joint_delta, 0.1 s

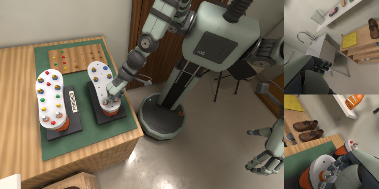R joints 150 0 -9 126 10 10 23, 477 -304 192, 0 0 -100, 87 -50 0, 15, tips 12 20 104, 13 59 105, 5 37 62, -8 34 55. L joints 150 21 49 97 56 -18 -17, 546 137 379, 0 0 -100, -100 0 0, 81, tips 13 10 103, 18 -89 104, 3 -89 105, -11 -90 102. Torso joints 810. Base. Camera 750 -158 737, -53 -8 -84, -38 91 15

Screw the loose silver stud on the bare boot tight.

R520611437494349513153499t500499500i500500500m500500500r500500500 B500500500
